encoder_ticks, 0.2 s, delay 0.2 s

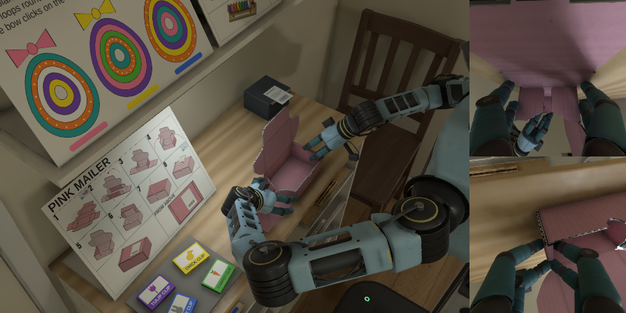R joints 31 46 -59 128 -157 75 166, 446 -97 57, 56 20 -80, 3 97 26, 4, tips 17 -11 129, 19 10 130, -19 9 128, -19 -2 126. L joints 72 52 -104 94 -44 39 5, 453 89 27, -1 -78 -63, 100 -1 0, 99, tips 18 57 133, 19 -58 133, -19 -57 133, -19 59 133. Torso joints 703. Base. Camera 46 809 1066, 41 -54 -73, -80 -60 -1
2401,2567,1375,3510,257,2905,3933,4,17,-11,129,19,10,130,-19,9,128,-19,-2,126,2872,2638,866,3112,1547,2489,2108,99,18,57,133,19,-58,133,-19,-57,133,-19,59,133,703,0,0,2048

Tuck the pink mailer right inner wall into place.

2398,2558,1368,3484,260,2898,3930,0,18,-4,127,19,-4,124,-19,-4,124,-19,2,124,2883,2633,856,3132,1533,2462,2142,108,18,62,133,19,-63,132,-19,-61,133,-19,64,132,701,0,0,2048
